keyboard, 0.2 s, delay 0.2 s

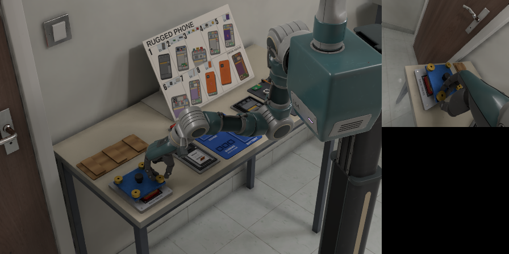R -120 1148 1303, 0 100 1, -99 0 13, 18, tips 10 29 124, 24 66 126, 5 59 125, -11 43 56, -22 42 51. Base. Camera 1205, -1 60 80, 100 2 0

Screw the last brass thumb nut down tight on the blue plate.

> r4 q23 l1 z17 thumb 2 -6 0 index 0 5 0 middle 1 12 0 ring 0 -1 3 little 0 -2 2
